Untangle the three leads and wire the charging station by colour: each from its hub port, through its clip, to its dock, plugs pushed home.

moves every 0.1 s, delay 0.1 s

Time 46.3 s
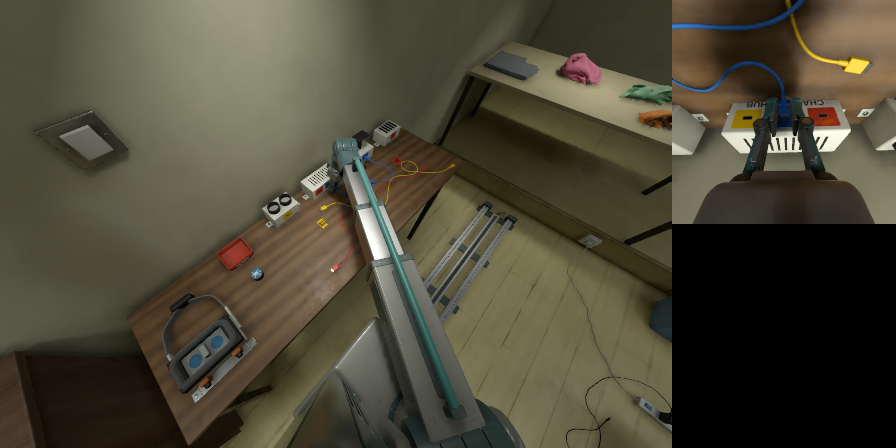C558 R497677411483597517431500428016e513622377

R490501510
hold
hold
hold
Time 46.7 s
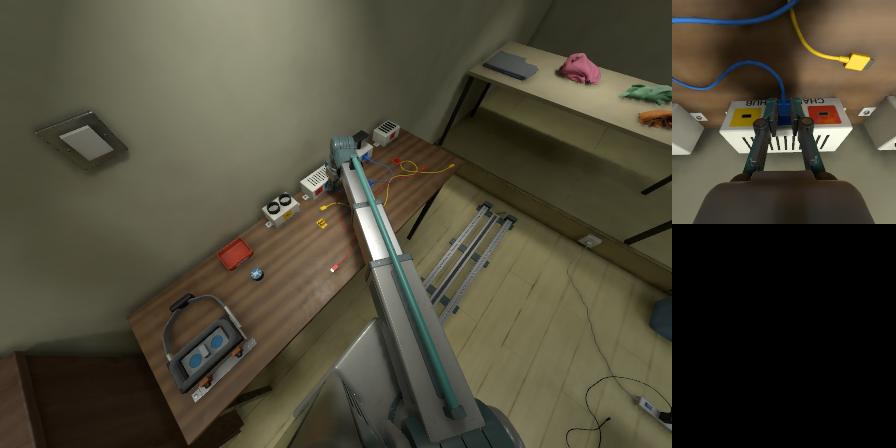C557 R496677412484597515431500428016e510622379

hold
hold
R498501502
R501501499
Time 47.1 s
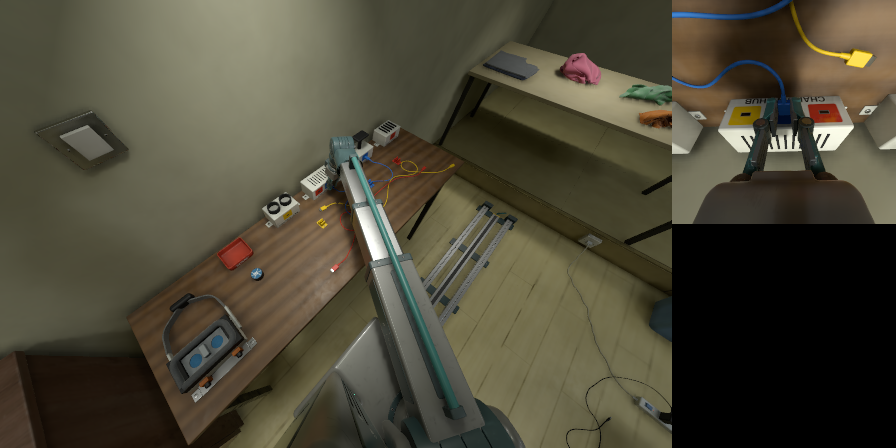C557 R495677412484597516431500428016e510622379

R502501498
hold
hold
R501501498499500500510
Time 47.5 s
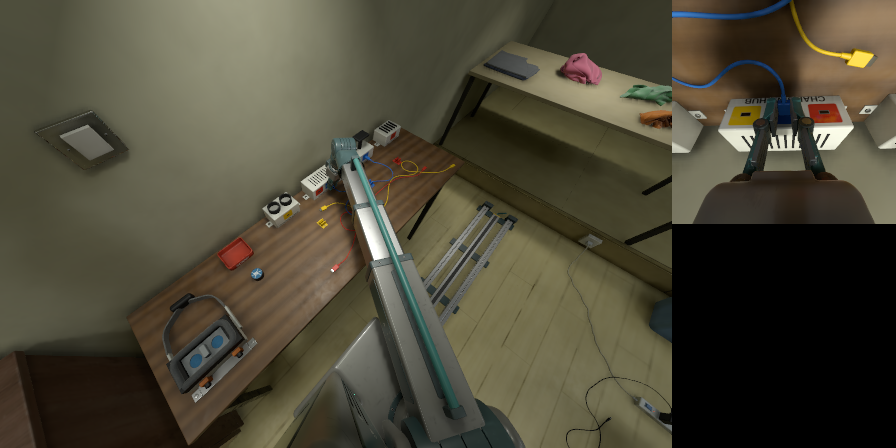C558 R496677412482597518431500428016e512622377

hold
hold
hold
hold
hold
